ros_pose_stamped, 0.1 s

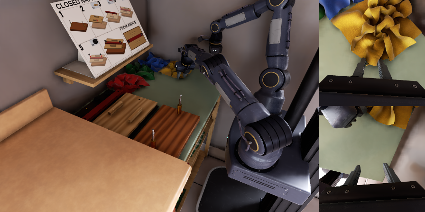R 402 -400 102, 0 0 -100, 34 -94 0, 60. L 558 -320 15, 28 -28 -92, -71 -71 0, 33. Base. Camera 161 797 680, 35 -71 -61, -89 -45 1
right_pose: {position: {x: 0.4016, y: -0.3999, z: 0.1024}, orientation: {x: 0.985, y: 0.172, z: 0.001, w: 0.001}}
right_gripper: {position: 0.0600}
left_pose: {position: {x: 0.5582, y: -0.3201, z: 0.0150}, orientation: {x: 0.905, y: -0.374, z: 0.186, w: 0.077}}
left_gripper: {position: 0.0325}
base: {forward: 0.0000, left: 0.0000, turn_left: 0.000}

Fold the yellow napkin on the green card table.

right_pose: {position: {x: 0.4018, y: -0.4000, z: 0.1025}, orientation: {x: 0.985, y: 0.172, z: 0.001, w: 0.000}}
left_pose: {position: {x: 0.5582, y: -0.3206, z: 0.0109}, orientation: {x: 0.906, y: -0.374, z: 0.184, w: 0.074}}
left_gripper: {position: 0.0279}
base: {forward: 0.0000, left: 0.0001, turn_left: 0.000}
